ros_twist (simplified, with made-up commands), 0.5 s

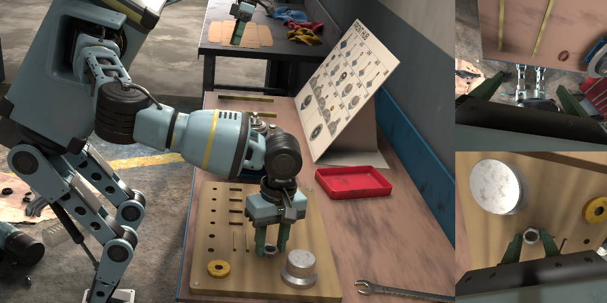R 487 -612 13, 0 0 -100, -93 -38 0, 38. L 419 226 209, -24 -27 -93, 5 -96 27, 110. Base. Camera 346 -1474 654, 4 89 -45, 100 -1 7

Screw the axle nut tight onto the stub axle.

right_twist: {linear: {x: -0.001, y: 0.007, z: 0.032}, angular: {x: 0.00, y: 0.00, z: 0.11}}
right_gripper: {position: 0.000}
left_twist: {linear: {x: 0.000, y: 0.000, z: 0.000}, angular: {x: 0.00, y: 0.00, z: 0.00}}
left_gripper: {position: 0.110}
cmd_vel: {linear: {x: 0.000, y: 0.000}, angular: {z: 0.000}}
